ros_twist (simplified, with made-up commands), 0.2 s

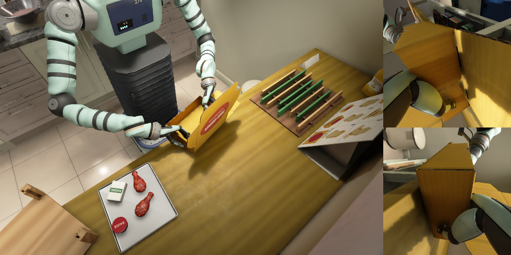R 598 -107 773, 69 19 -70, -9 98 17, 3, tips 13 34 102, 18 49 104, 3 52 105. L 564 97 777, 86 18 -47, -20 98 0, 0, tips 9 -33 103, 18 -42 105, 2 -42 105. Base. Camera 940 -304 1445, -47 33 -82, 60 80 -3

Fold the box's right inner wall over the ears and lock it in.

right_twist: {linear: {x: 0.001, y: -0.001, z: -0.006}, angular: {x: 0.00, y: 0.00, z: 0.00}}
right_gripper: {position: 0.000}
right_thumb: {thumb_x: 0.000, thumb_y: 0.000, thumb_z: 0.000}
right_index: {index_x: 0.000, index_y: 0.000, index_z: 0.000}
right_middle: {middle_x: 0.000, middle_y: 0.000, middle_z: 0.000}
left_twist: {linear: {x: -0.003, y: 0.005, z: 0.003}, angular: {x: 0.02, y: -0.06, z: 0.05}}
left_gripper: {position: 0.000}
left_thumb: {thumb_x: -0.018, thumb_y: 0.087, thumb_z: 0.040}
left_index: {index_x: 0.005, index_y: -0.066, index_z: 0.033}
left_middle: {middle_x: 0.001, middle_y: -0.022, middle_z: 0.013}
cmd_vel: {linear: {x: 0.000, y: 0.000}, angular: {z: 0.00}}
